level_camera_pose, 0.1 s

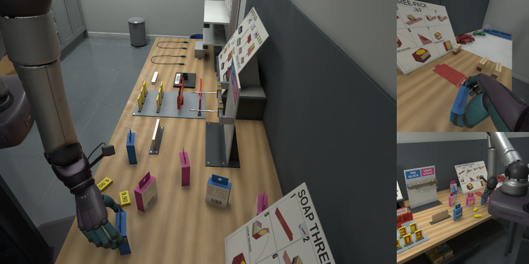R -178 616 359, 44 89 10, 22 0 -98, 65, tips 15 8 125, 21 87 126, 4 88 125, -12 82 122, -28 83 110. Camera 702, 2 63 77, 100 -4 0
R455654340544589510522500402065t500500500i500500500m500500500r500500500l500500500

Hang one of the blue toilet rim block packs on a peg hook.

R456654340544589510522500402050t501521498i500487500m500492499r500499500
